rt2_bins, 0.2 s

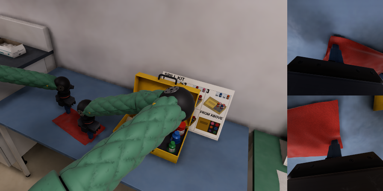R 644 5 774, 0 0 -100, -4 -100 0, 0. L 746 248 774, 0 0 -100, -4 -100 0, 0. Base. Camera 84 -507 1634, 74 29 -61, 40 -91 6

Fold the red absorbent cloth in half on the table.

0 128 128 130 128 128 128 255 128 128 130 128 128 128 255 128 128 128
